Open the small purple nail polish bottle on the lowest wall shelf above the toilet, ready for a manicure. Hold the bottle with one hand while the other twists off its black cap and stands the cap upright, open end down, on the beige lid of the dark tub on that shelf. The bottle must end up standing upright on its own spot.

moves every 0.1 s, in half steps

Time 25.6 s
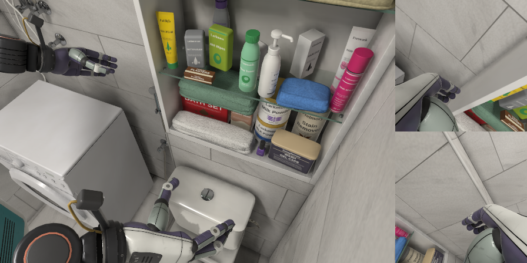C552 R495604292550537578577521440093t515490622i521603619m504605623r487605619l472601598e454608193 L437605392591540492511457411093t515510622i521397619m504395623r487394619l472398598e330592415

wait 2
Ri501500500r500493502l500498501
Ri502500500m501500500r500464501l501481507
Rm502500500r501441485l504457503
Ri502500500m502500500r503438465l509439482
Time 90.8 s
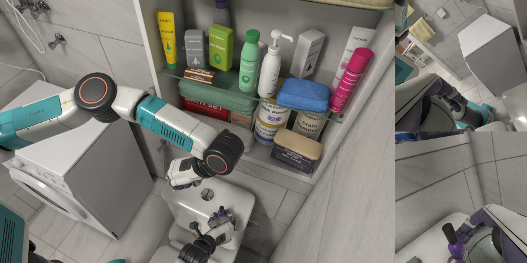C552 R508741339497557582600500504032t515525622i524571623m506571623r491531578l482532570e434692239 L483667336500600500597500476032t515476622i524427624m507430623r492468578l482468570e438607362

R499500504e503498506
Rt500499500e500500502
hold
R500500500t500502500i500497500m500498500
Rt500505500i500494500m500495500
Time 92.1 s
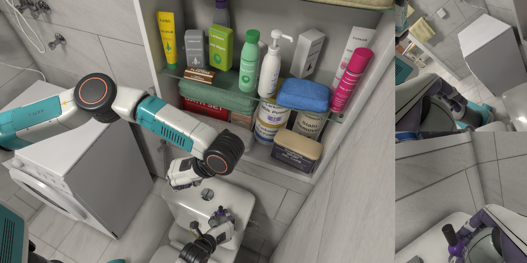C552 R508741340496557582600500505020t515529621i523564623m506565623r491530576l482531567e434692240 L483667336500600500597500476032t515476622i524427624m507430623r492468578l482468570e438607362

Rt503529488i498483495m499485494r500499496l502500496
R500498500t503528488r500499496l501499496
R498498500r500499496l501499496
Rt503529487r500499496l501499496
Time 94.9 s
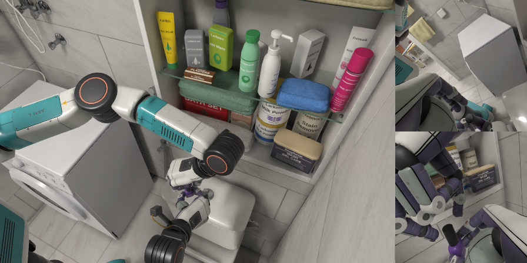C552 R484682335475556579595499531020t515529622i524564623m506565623r492528565l483531557e443677215 L483667335500600500597500476032t515476622i524427624m507430623r492468578l482468570e438607362

R498498500
R498498502
hold
hold
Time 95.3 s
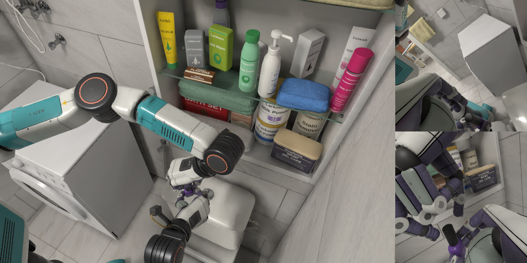C552 R483682335475556579595499531020t515529622i524564623m506565623r492528565l483531557e443677215 L483667336500600500597500477032t515476622i524427624m507430623r492468578l482468570e438607362

hold
R500500500 L498506500t500499500i500502499
R500500498 L498512498
L498516498
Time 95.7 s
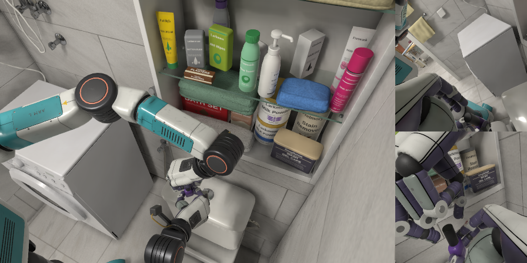C552 R484682335475556579595499531020t515529622i524564623m506565623r492528565l483531557e443677215 L483668336500600500597500477031t515475622i524429623m507430623r492468578l482468570e438608363

L498518500
L498518502500498500500
L498514502
L500506500
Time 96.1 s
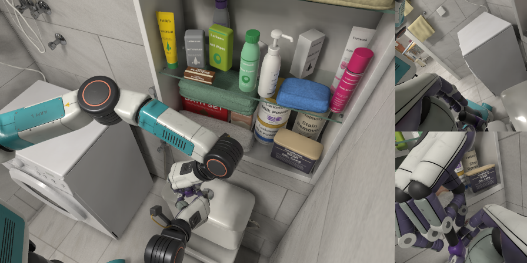C552 R484682335475556579595499531020t515529622i524564623m506565623r492528565l483531557e443677215 L483672336500600500597500477030t515475622i524430623m507430623r492468578l482468570e438610363

hold
hold
Lt500499500i500501500m500502500
Lt500495500i500504500m500505500
hold
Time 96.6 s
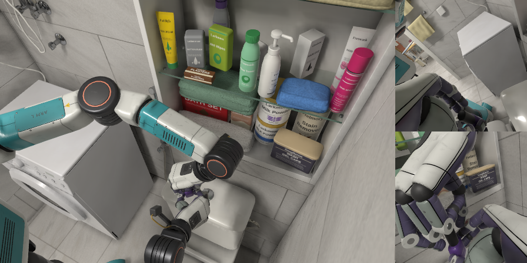C552 R484682335475556579595499531020t515529622i524564623m506565623r492528565l483531557e443677215 L483672336500600500597500477025t515472622i524432623m507432623r492468578l482468570e438610363

Li500505500m500505500
Lt500496500i500505500m500505500
Lt500496500i500505500m500505500
Lt500496500i500505499m500505500
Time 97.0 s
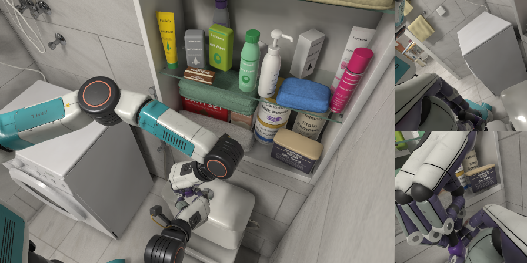C552 R484682335475556579595499531020t515529622i524564623m506565623r492528565l483531557e443677215 L483672336500600500597500477015t515468622i524437623m507438623r492468578l482468570e438610363

Lt500496500i500505499m500505500
Lt500496500m500505500
Lt500501500i500501500m500500499
R498498500t502529487i497482495m500486494r500501498l501500500 Lm500500499
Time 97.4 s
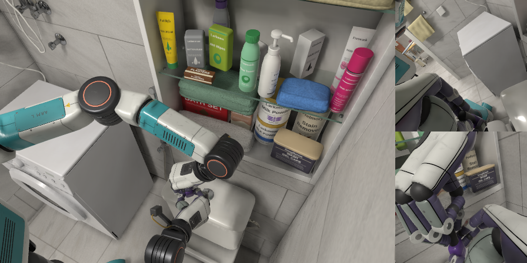C552 R484682335475556579595499531020t515530622i524564623m506565623r492528565l483531557e443677215 L483672336500600500597500477011t515467622i524441622m507440623r492468578l482468570e438610363

L498500500
Li500504499
Li500505499
Li500503499
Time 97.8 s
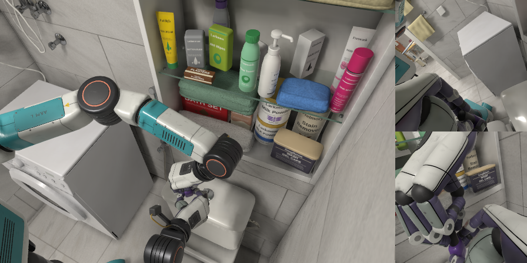C552 R483682335475556579595499531020t514530622i522564623m506565623r492529565l483531557e443677215 L483672336500600500597500478011t515467622i525443622m507440623r492468578l482468570e438610363

Lt501491497i498503499m499504498r500501499l501500500
L500498498t502484494i498506498m499507497r500501496l501501496
Lt501489497i498504499m499505498l502501496
Lt501489497i499506499m500506498r500501496
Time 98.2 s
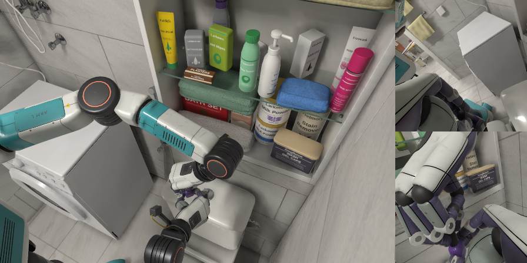C552 R484682335475556579595499531020t514530622i522564623m506565623r492529565l483531557e443677215 L483672336500600500597500477008t515464621i524442622m506441622r492469575l483469567e438611363

R498500502 Lt501488496i498507498m500507497r500501496l502500496
L498498502500496500500t501487495i498508498m500508497r500501496l501500496
L498498502500476500500r500501496
L500500500500452500500t501486495r500501496l501501496
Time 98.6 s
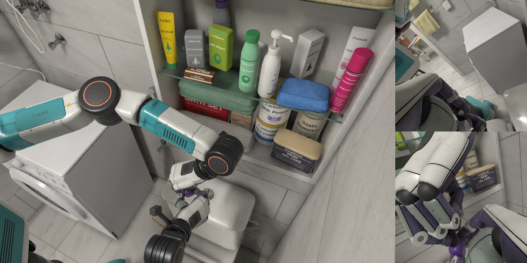C552 R484682335475556579595499531020t514530622i522564623m506565623r492529565l483531557e443677215 L483672336500600500599500490007t514464622i523444622m506441623r492471571l483469562e438611364

L500500500500424500500i499507498r500501496l501500496e491510532
L498498500500402500500
L498496502498394500500t506485494m500509496r500501496l500500498e469500575
Rt506528488m499484493r500500498 L498498502498398500500t509483493m499512494r500500496l500500498
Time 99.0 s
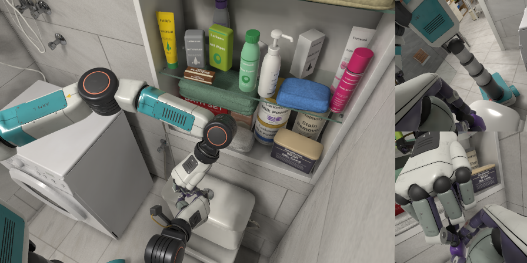C552 R484682335475556579595499532020t512531621i523564623m507567623r492529565l483531557e444677215 L483672336500600500581500558006t509463621i523446621m507439623r492472567l484469558e434613374

L498496500498436500500t511481492i498506498m499514493
L500496498498478498500m499516492r500500497
Lt506481492i499505498m499519492r500500497
L500498498500500500500
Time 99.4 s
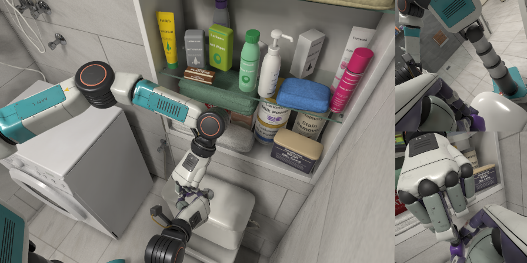C552 R484682335475556579595499532020t512531621i523564623m506567623r492529564l483531556e444677215 L483672336500600500569500572003t514462621i523449620m506438624r492472565l483469556e430613381

R498500500
Rt507527488m499482493 Lt504485494i500502499m500515493
Lt501495499i500499501m501505498r499500500
Lt500501500i500498501m501500500r500500501
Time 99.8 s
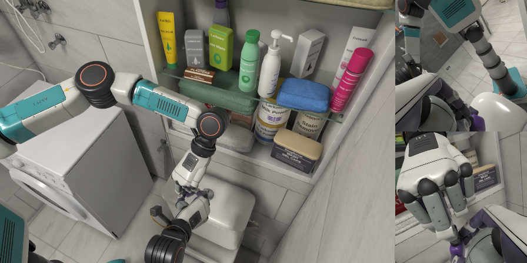C552 R484682335474556579595499532020t513530621i523564623m507566624r492529564l483531556e444677215 L483672336500600500569500572003t513462621i522451619m506437624r492472564l483469556e430613381

Li500497501m500499500
Lt501501499
Li500497501m499500499r500500499
Lt500503500i500495502m499498499
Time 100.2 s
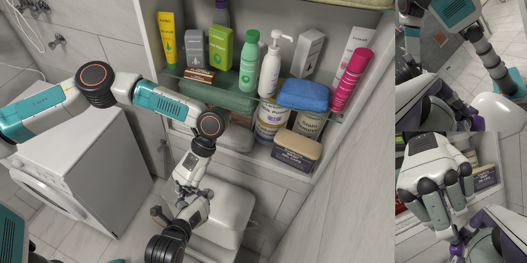C552 R484682335475556579595499531020t514530621i523564623m507566623r492529564l483531556e443677215 L483672336500600500569500572006t514464621i522450620m506435624r493472565l483469557e430613381

Lt500507500i501486503m500495498r500500503l500500502
L498498498t501511501i501482503m500491498r499499506l499500508
Li501478502m501493499l499500507
Lt501506501i501488500m501497500r499497506l499499510
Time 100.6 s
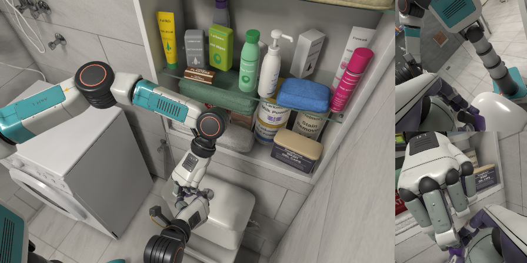C552 R483682335475556579595499531020t515530621i522564623m506565623r492529564l483531556e443677215 L483672336500600500569500572030t515474622i523430623m506427623r492471571l482470563e430613381

Li501496499m501501500r500498505
L498498502m500502500r500498506
L498490502i500502500r500499503
L500480500r500500502l500499502
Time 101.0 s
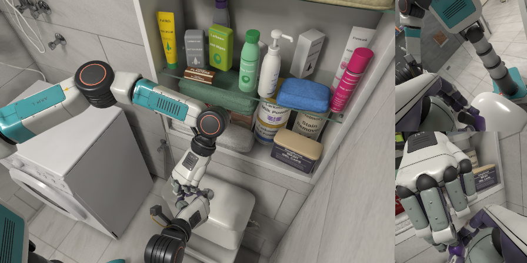C552 R484682335475556579595499531020t516530621i522564623m506565623r492529564l483531556e443677215 L483671336500600500569500572031t515475622i524429623m506429623r492468577l482469569e430612381

L500476498l500499502
L498478498e498480498
L498486498e500486498
hold
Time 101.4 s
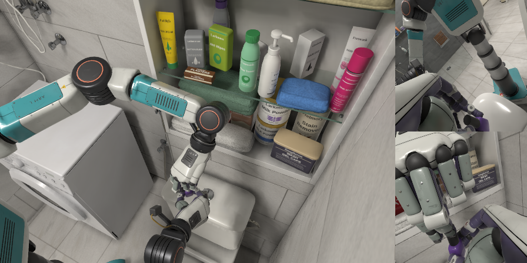C552 R484682335475556579595499531020t516530621i522564623m506565623r492529564l483531556e443677215 L483667336500600500569500572031t515475622i524429623m506429623r492469578l482468570e430609381

hold
hold
L500504500502500502500m500501500
L502512500t501497499
L504516499503500504500t501492498i500503500m500503499r500501497l501500498
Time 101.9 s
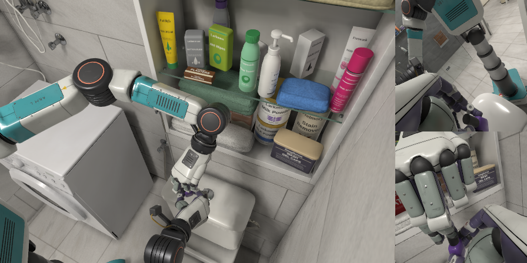C552 R484682335475556579595499531020t516530621i522564623m506565623r492529564l483531556e443677215 L483668336499600501569500572031t515475622i524429623m506430623r492469578l482468570e430610380

L502516502505498505500t501500500i500499500m500499500r499500500l501500501
L502516500505498505500t500502501i500501500m500499500
L502514500503500504500m500499501
L500508500502500502500
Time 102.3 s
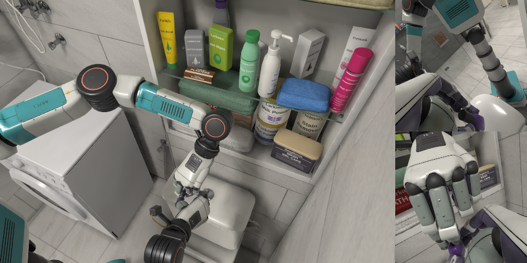C552 R484682335475556579595499531020t516530621i522564623m506565623r492529564l483531556e443677215 L484672336495600503568501573029t515474622i524430623m506430623r491469578l482468571e432613377

hold
hold
Lt500498500m500502500
Lt500494500i500504500m500506500
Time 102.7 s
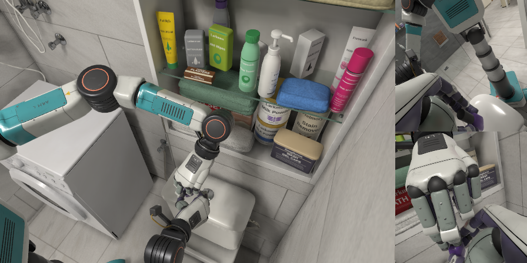C552 R484682335475556579595499531020t516530621i522564623m506565623r492529564l483531556e443677215 L484672336495600504568500573028t515474622i524431623m506431623r491469578l482468571e432613377

hold
Lt500495500i500504500m500506500
Lt500495500i500504500m500506500
Rt502528488i499483495m499485493 Lt500496500i500504500m500506500
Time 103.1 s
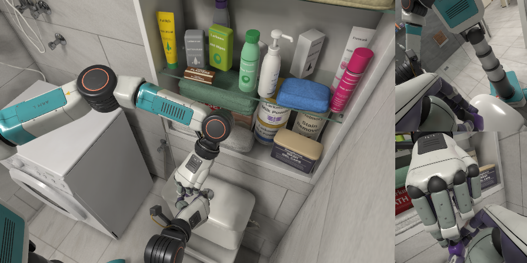C552 R484682335475556579595499531020t516530621i522564623m506565623r492529564l483531556e443677215 L484672336495600504568500573015t515467622i524436623m506438623r491469578l482468571e432613377

Lt500495500i500504500m500506500
Li500504499m500500499
Lt500496500i500504499
Lt500499499i500501500m500503499
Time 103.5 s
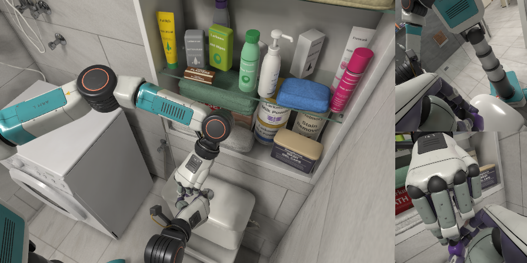C552 R484682335475556579595499531020t515529622i524564623m506565623r492529564l483531556e443677215 L484672336495600504568500573010t515464623i524439622m506438623r491469578l482468571e432613377

Lt500494497i499502500m500508498r500500498l501500499
Lt501490496i499505499m500510497r501501496l502501496
hold
Lr500501496l502501496
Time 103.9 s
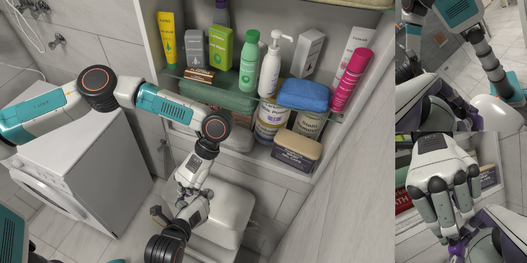C552 R484682335475556579595499531020t515530622i524564623m506565623r492529564l483531556e443677215 L484672336495600504568500573008t516463622i524439623m507441623r492469575l483469567e432613377

L500498500500496500500i499505499r500501496l502501496
L500498500502478500500t501490496r500501496l501501496
L500500500502454498500r500501496l501501496e474488540
L498498502503426495500t501489496i499505499r500501496l501500497
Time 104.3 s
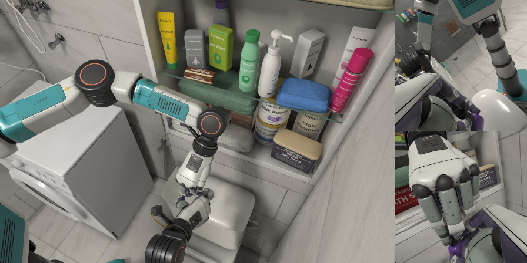C552 R484682335475556579595499531020t515530621i524564623m506565623r492529564l483531556e443677215 L484672336495600504548499588007t514463621i524440622m507441623r492471571l484471562e430612382

L496496503505406495500t502487495i499506498m499509496r500501496l501500497e441470578
L496498503503396495500t504486494i498507498r500501496
L500498500503402495500r500501496l500499498e440454557
L500494498501440496500t507487495r500501496
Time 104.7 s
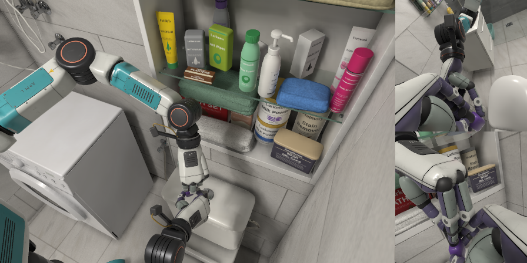C552 R484682335475556579595499532020t514530621i524564623m506566623r492529564l483531556e444677215 L483672337495600505480494598004t511461620i524440622m506443622r492472568l484470559e417604396

hold
R500502498500500500500t505527488m499483492 Lt509489496r500500497l500499499
R500502500 L502498502498498500500
R496500503 L498496502t510489496
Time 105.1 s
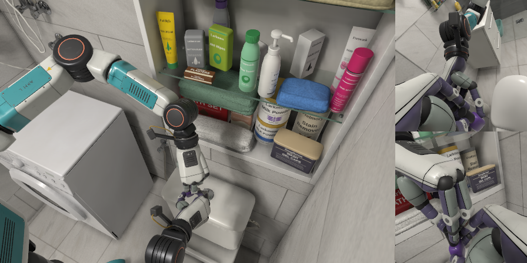C552 R484682335475556579595498532020t514530621i524564623m507566623r492529564l483531556e444677214 L483672336495600504476495597004t511461620i524439622m506444622r492472565l483469557e416603397

hold
R498500500 Lt508491497i498506498m500505498
Lt502497499i499502499m500501499
Rt506527488 L500498498t499500500i499500500m500499500r500500501
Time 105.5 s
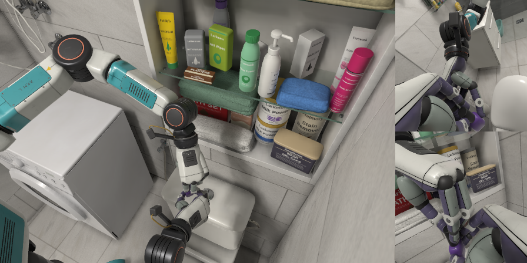C552 R483682335474556579595499532020t514530621i524564623m507566623r492529564l483531556e444677215 L483672336495600504476495597006t511461621i524438622m506443622r492472565l483469557e415603398

Lt500501500i500499500m500499500r500500501
Lm500499500r500501500
Lt501501500m500498500r500500499
R500498500 Lt501503500i500498500m500496500r500500499
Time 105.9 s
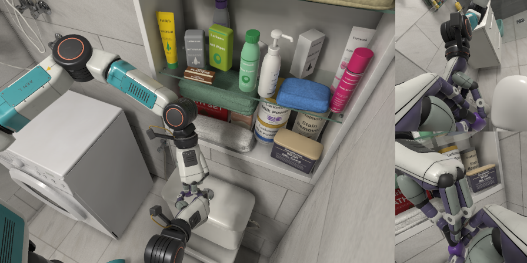C552 R483682335475556579595498532020t515529621i524564623m507565622r492529564l483531556e443677215 L483672336495600503476495597009t510463621i525437623m506442622r492472566l483469557e415603398

Lt502509500i500492500m500491500r500499503l500500504
Lt504512500i500490500m500490500r499499506
Lt504508500i499493500l499500509
Lt502504501i499498501r499498508l500500505
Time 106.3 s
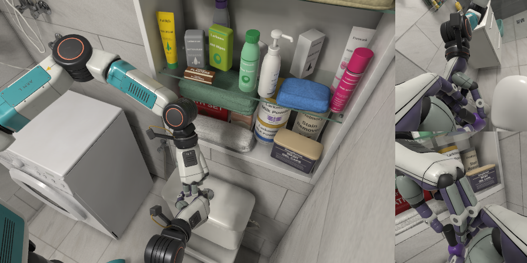C552 R484682335475556579595498532020t516529621i524564623m507565622r492529564l483531556e443677215 L483672336495600503476495597029t514474621i524428623m506432622r492471571l482469563e415603398

Lt501500501i499502501r500498505
L500498500502496500500i500503500r500498505l500500504
L500496500504470497500l500498506
L498494498503444495500e476446504
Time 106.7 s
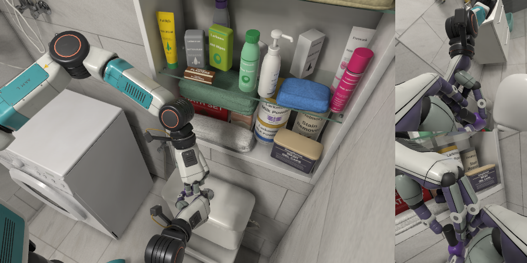C552 R484682335475556579595499532020t516529621i524564623m507565622r492529564l483531556e443677215 L484672336495600505461494592028t514474622i524431623m506431622r492469577l482468569e414600398

L496492499503430495500m500500501
L499494496503424495500e487388453
L499496496504432497500l500500501
L498494498502450498500
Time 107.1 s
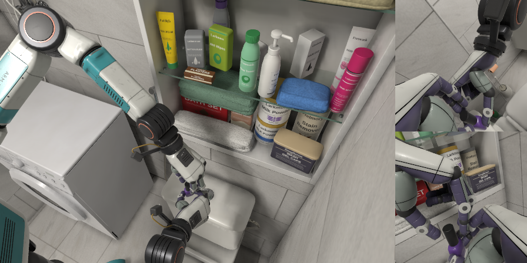C552 R484682335475556579595499532020t516529621i524564623m507565622r492529564l483531556e444677215 L483671336495600505421493561028t515474622i524431623m506431623r492469578l482468570e411579389

L498494500502462498500e501440441
L498496502502466498500e501470465
R500500502 L500500500502468500500e501484480
R500500500 L500498500502466500500e502488484
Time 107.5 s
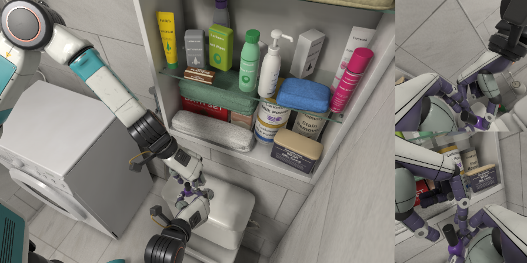C552 R484682335475556579595499532020t516529621i524564623m507565622r492529564l483531556e443677215 L483671336495600505408493539028t515474622i524431623m506431623r492469578l482468570e411570380

L498498498502458498500e503500495
R498498500 L498498498501444496500e507522517
L502498500501436496500e513542530
L502498500495432495500e517558536
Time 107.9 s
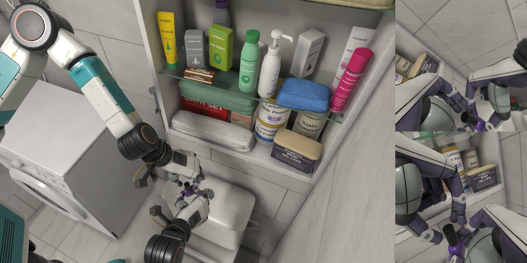C552 R483682335475556579595498532020t516529621i524564623m507565622r492529564l483531556e443677215 L483670336496600503400496498028t515474622i524431623m506431623r492469578l482468570e413574383

L500498500489428494500e518570540
L496500503478434489500e510564539
L495502507469448484500
L495504507461464482500
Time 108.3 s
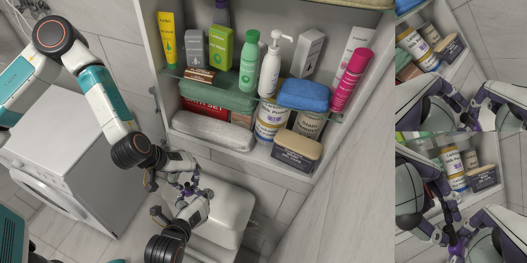C552 R483682335475556579595498532020t516529621i524564623m507565622r492529564l483531556e443677215 L483670336507599484411499455028t515474622i524431623m506431623r492469578l482468570e414586392

L493506507454476476500
Ri497483495m499485494 L493508509450486473500
L493508509449494469500
L495508507447500469500e433592568
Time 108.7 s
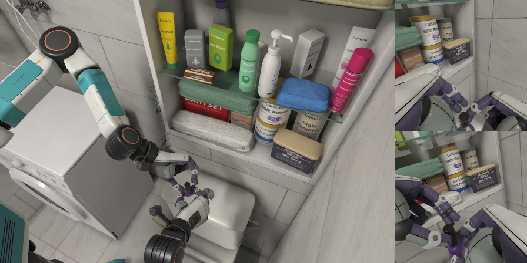C552 R483682335475556579595498532020t516529621i523564623m507565623r492529564l483531556e443677215 L483671337529582451415499447028t515474622i524431623m506431623r492469578l482468570e404602407

L495510507447504469500e430600559
L495512507447506469500e430610545
L497512507445508470500e430616533
L497512505451508473500e434622518
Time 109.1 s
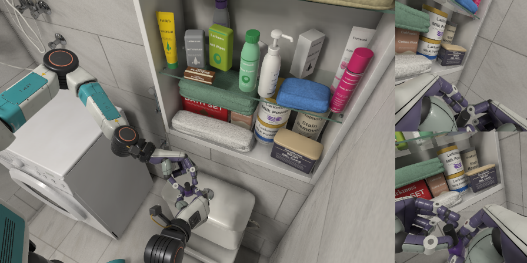C552 R483682335475556579595498532020t516529621i523564623m507565623r492529564l483531556e443678215 L483672337541549423412497452028t515474622i524431623m506431623r492469578l482468570e389624417

L496510503462508477500e442614505
L499508504476504485500e461580498
L500504502e483536496
hold
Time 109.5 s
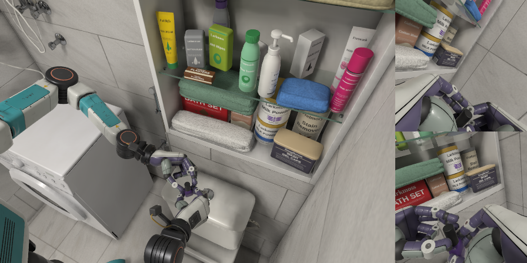C552 R483682335475556579595498532020t516529621i523564623m507565623r492529564l483531556e443677215 L483673337542533416411498455028t515474622i524431623m506431623r492469578l482468570e380641418

L500500498
hold
L498500500
R498498498 L494502499
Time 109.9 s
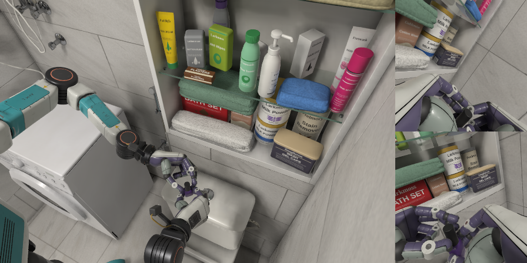C552 R483682335475556579595498532020t516529621i523564623m507565623r492529564l483531556e443677215 L482674337543533416411498454028t515474622i524431623m506431623r492469578l482468570e380641418

hold
L500502498
R502498500 Lt500499500m500501499
L500500498t500496500i500504500
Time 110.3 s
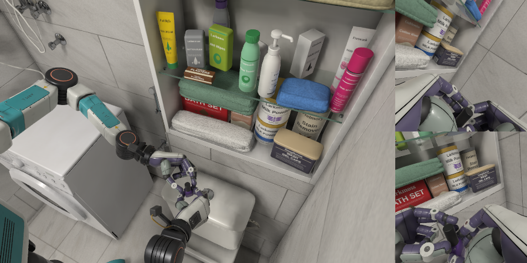C552 R484682335475556579595499531020t516529622i523564623m507564623r492529564l483531556e443677215 L482674337542533416411498454028t515473622i524431623m506430623r492469578l482468570e379642418

Lt500495500
Lt500495500i500505500m500501500
L498500500t500495500i500505500m500499500
Lt500496500i500505500
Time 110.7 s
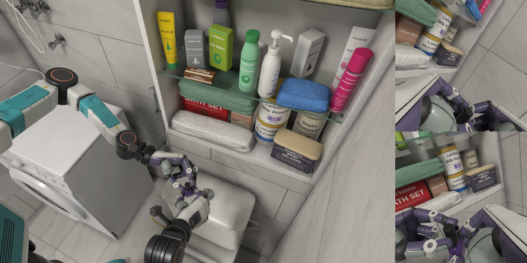C552 R484682335475556579595498531020t516529622i523564623m507564623r492529564l483531556e443677215 L482674337542533416411498454019t515467622i524437623m507430623r492469578l482468570e380642418

Lt500496500i500505499
Lt500500499i499500500
Lt501493497i499503499m500504499r500500498l500500499
Lt502487495i499506499m499508498r500501496l501501496
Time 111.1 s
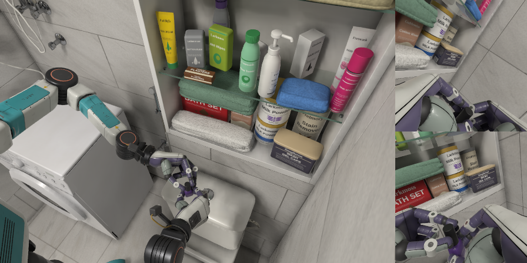C552 R483682335475556579595498531020t516529622i523564623m507564623r492529564l483531556e443677215 L482674337542533416411498455017t515466621i523438623m507430623r492469578l482468570e380642418

Lt502483493i499509498m499510497
Lt502485494i499509498r500501496l502501496
Lt501486495i498511497r500501496l502500496
Li498511497r500501496
Lr500501496l501501496
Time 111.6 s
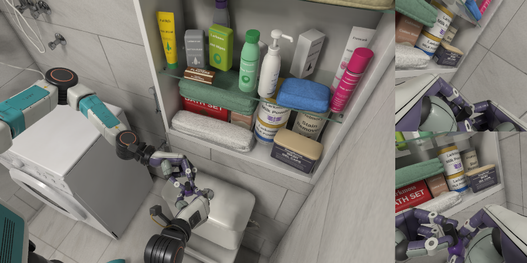C552 R483682335475556579595498531020t517529622i523564623m507564622r492529564l483531556e443677215 L482674337542533416411498454011t515464621i523438623m506437621r492470573l484469563e380642418

Rt502528488m499487494 Lt501484494m500503499r500501496l500501496
Rt501526489i498484496m499487495 Lt502480491i498513496m500505498r500501496
Rt501523491i498486497m499489496 Lr500501496l500500497
Rt500511497i499494499m499495498r500500499 Lt502480491i498514496m500506498r500501496
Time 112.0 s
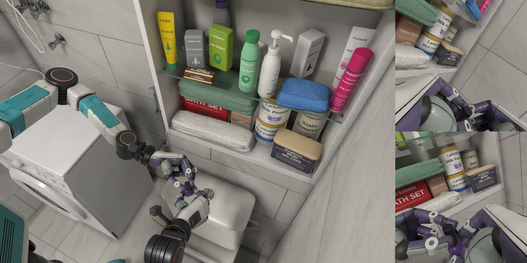C552 R484682335475556579595498531020t516529622i523564623m507564623r492529564l483531556e443677215 L482674337542533416411498455010t515464621i523438623m506438620r492471568l483470559e380642418

Rt501500500i500501500m500500499r500500501 Lr500500496l500499498
Rt501500500m500501500r499500500
Rt500500499i500502500r500500499
Rt500500499m500501500r500500499 Lm500505498r500500497
